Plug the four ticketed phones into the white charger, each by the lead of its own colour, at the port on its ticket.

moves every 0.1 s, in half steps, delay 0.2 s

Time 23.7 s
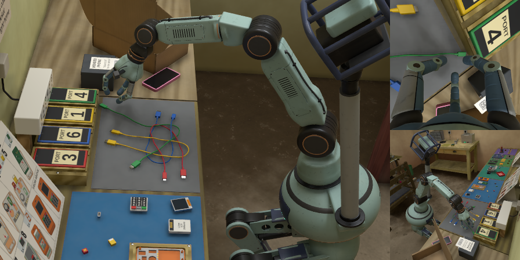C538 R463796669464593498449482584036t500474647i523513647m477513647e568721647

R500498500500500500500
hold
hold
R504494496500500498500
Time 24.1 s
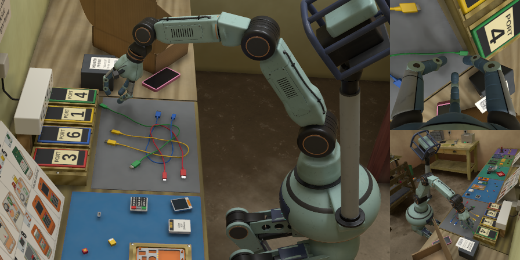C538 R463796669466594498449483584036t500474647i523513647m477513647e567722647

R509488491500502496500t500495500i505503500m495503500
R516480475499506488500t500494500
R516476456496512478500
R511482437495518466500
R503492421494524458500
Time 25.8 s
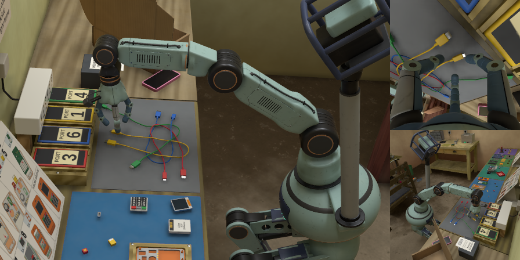C538 R466801637514599496478507597048t500468647i528516647m472516647e544747638

R516516499
R512516499500502500500
R506512499
R502510500
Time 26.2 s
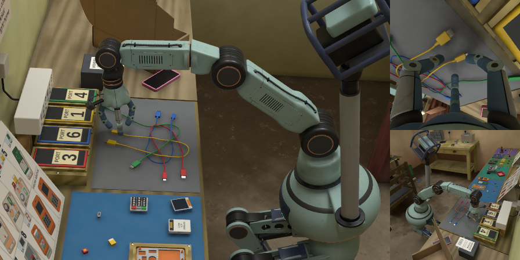C538 R468804637514599496480507598048t500468647i528516647m472516647e546744638

R498508500
R496506500
hold
R498506500
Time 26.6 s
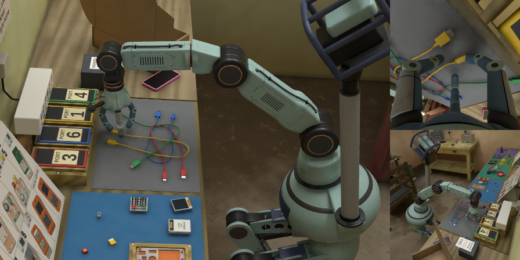C538 R469806637514599496480507598048t500468647i527516647m472516647e547742638

R498506500i501501500
R498508500
hold
Ri502501501
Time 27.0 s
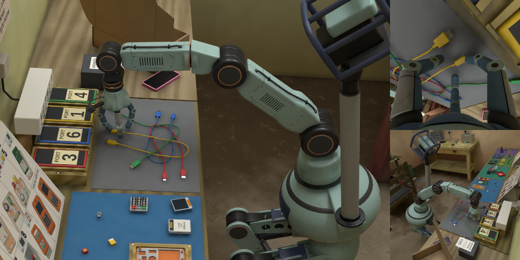C538 R468807637514599496480507598047t500468647i527516646m472516647e546743638

R502506500i502501501
hold
hold
hold
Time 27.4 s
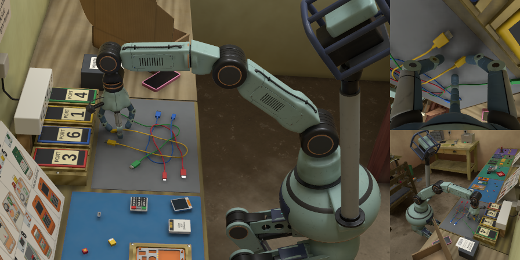C538 R468807637513599496480507598048t500468647i528516646m472516647e546743638

Rt500505500i502501501m505497500
hold
Rt500505500i501501501m505497500
Rt500505500m505497500
Rt500505500m505497500
Rt500505500m505497500
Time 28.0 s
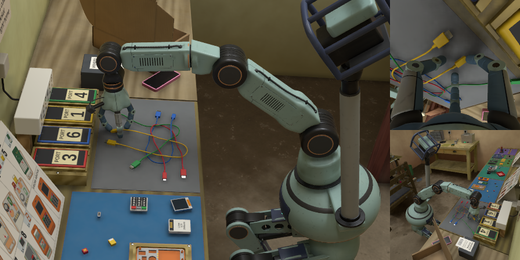C538 R468807637513599496480507598042t500473647i528516646m477513647e546743638

Rt500505500m505497500
Rt500505500m505497500
Rt500505500m505497500
Rt500505500m505497500
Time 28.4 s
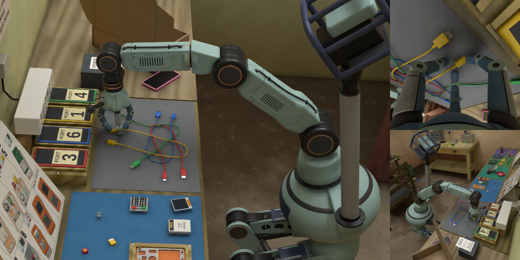C538 R468807637513599496480507598033t500479647i528516646m483510647e546743638

Rt500505500m505497500
Rt500505500m506497500
Rt500505500m506497499
Rt500505500m506497499
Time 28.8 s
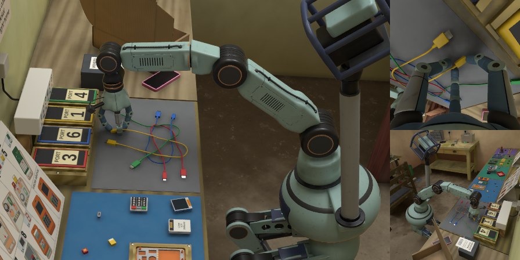C538 R468807637513599496480507598024t500485647i528516646m488507647e546743638

Rt500502500m503498499
Rt500502499i498499500m504498498
Rt500503498
hold
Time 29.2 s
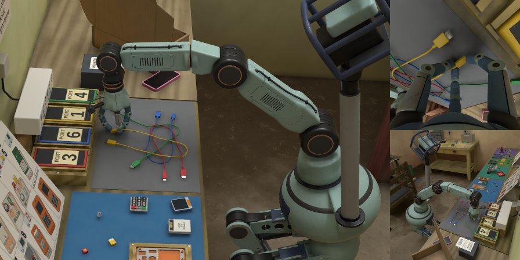C538 R468807637513599496480507598019t500489647i528516646m492505648e546743638

hold
R500504500t500505498i494496499m508495496
R500502500t500509496i490494497m512493493
R500498500t500510495i488493497m513492492
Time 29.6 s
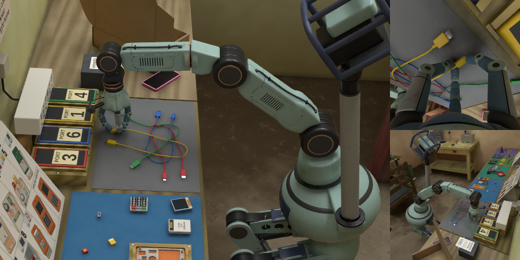C538 R468807637513599496480507598018t500490647i528516646m493505647e546743638

R500498500i489494497
Rt500507497i492496498m510493494
R500500500t500505497i494497498m509494495
hold
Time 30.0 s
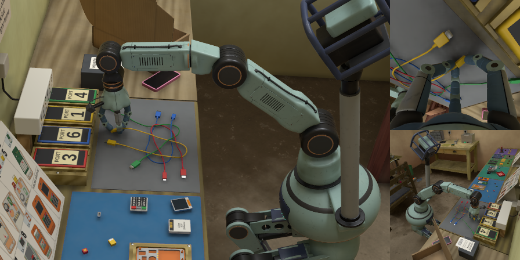C538 R468806637514599496480507598015t500491646i526515646m494504647e546743638

Rt500506497
R502500500
R502492500498498500500
R500484502498496502500
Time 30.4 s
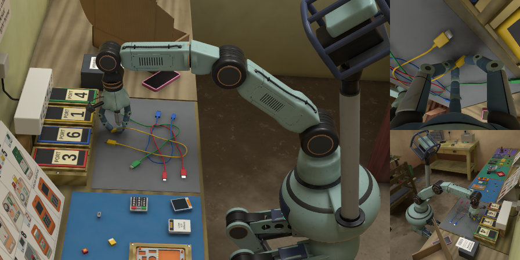C538 R468806637514599496480507598015t500491646i526515646m493504647e546743638

R501476506501490508500
R503472510501482516500
R503472514500478528500
R503478516501476538500
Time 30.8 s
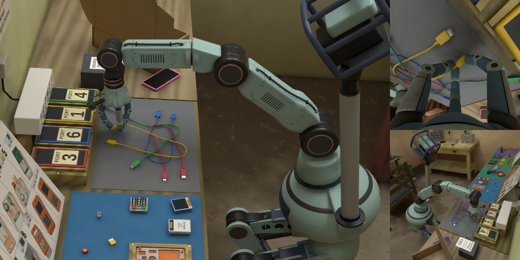C538 R468803638512599496476507597015t500491646i526515646m493504647e548741638

R501488514504478546500i493496498
R497498512504482552500t500507496i492496497m511493493
R489504509505484554500t500508496i491495497m512493493
R483508509506486550500i490495497m512493492
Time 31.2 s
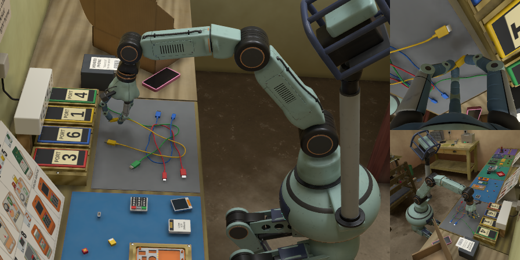C538 R468799641485599497459497591015t500491646i526515646m494504647e563725639

R479512508506490542500t500508496
R474512506505492534500
R476510504504496520500t500507497i492496497m510494494
R484506501501498510500t500506498i494497498m508495496
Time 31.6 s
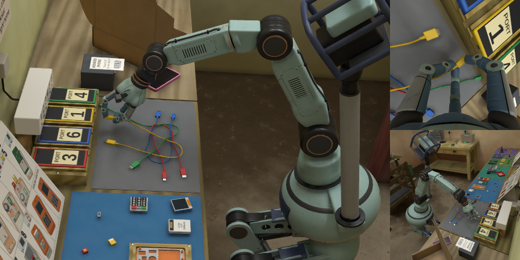C538 R464801643451587497454477586014t500491646i526514646m494504647e575716639

hold
R498500500i493497498m509494495
Ri493496498
hold
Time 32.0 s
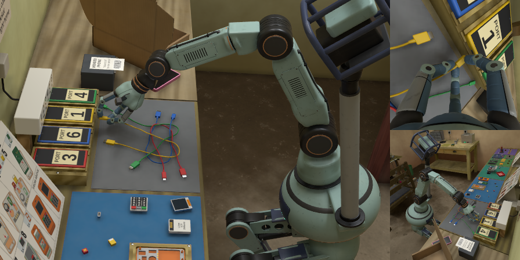C538 R460802643443582497455472585015t500491646i526515646m494504647e575716639

hold
R496500500
R494500501
R492502499
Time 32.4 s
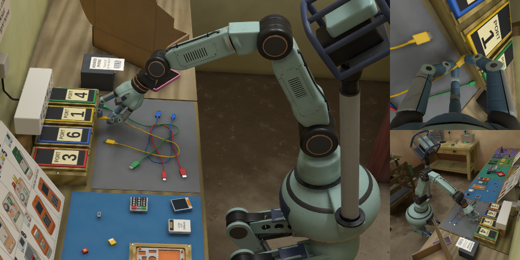C538 R460802643443582497455472585015t500491647i526514647m494504647e575716639

R490502499
R490500499
R490500501
R492500501
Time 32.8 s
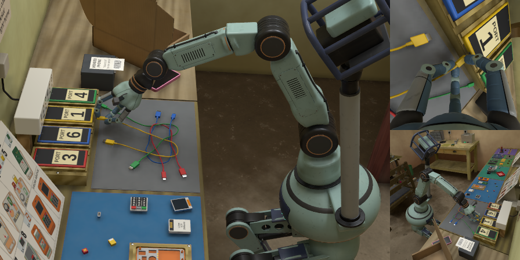C538 R458802643443582497455472585015t500491647i526514647m494504647e574717639

R494500501
R494500499
R494500499
Rt500507496i492496497m510494494
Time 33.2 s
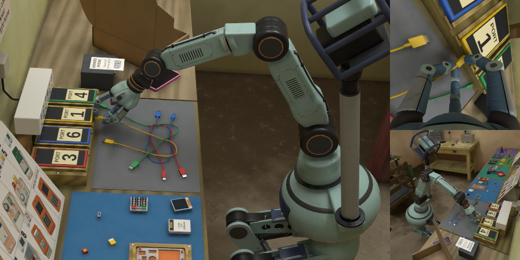C538 R457802643443582497455472585015t500491647i526514646m494504647e572718639

R496502500t500508496i491495497m511493493
Rt500509495i490495496m513493492
Ri490494496m513493492
hold
R496502500500500502500
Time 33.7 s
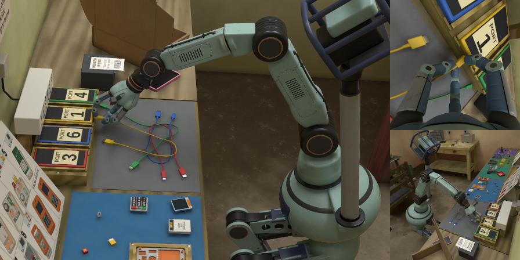C538 R456802643443582497455472585014t500491646i525514646m494503647e572718639

R496500500500500504500
R496498498501500508500
R496496498499500512500
R498496498497500516500
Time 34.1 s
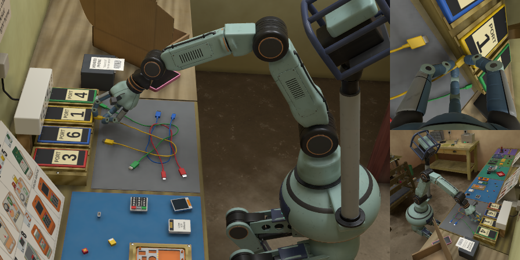C538 R456802643442581497455471584014t500491646i525514646m494503647e572718639

R498494500500500518500
R498494500499500516500
R500498500499500512500t500506497i492496497m509495494
R502498502t500503499i499500500m506496497
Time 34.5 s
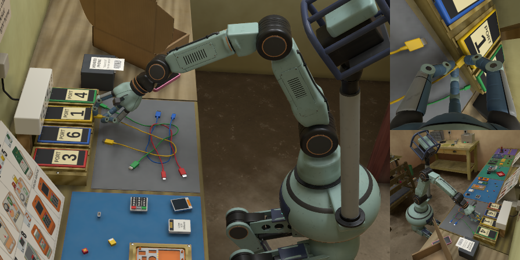C538 R455801643433574497459467585008t500494645i523513646m497502645e575716639

hold
hold
Rm506495496
Rt500504499i501500500m505496497
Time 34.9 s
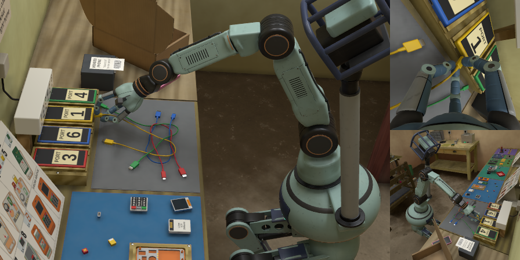C538 R455800643429571496460465585008t500493646i520512645m496503646e576715639

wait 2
Rm506496497
Ri499500500
Rt500503500i500500502m501498500
Ri499499502
Ri498499501
Rt500502499i496498500
R500502500i496497500
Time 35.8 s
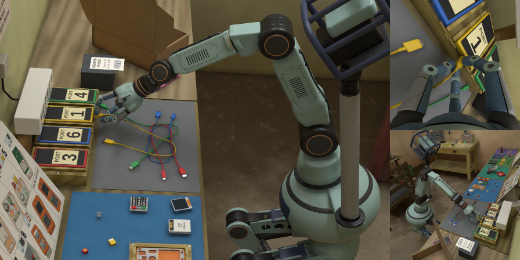C538 R456800643429571496460465585010t500493648i521512647m494504648e576715639

R498504500t500507497i495497498m509494495
R498506500t500513493i488493493m516490489
R498506500t500516491i484491491m519488486
R494506501t500517490i482490490m521487484
R492506501t500518489i480489489m522486483
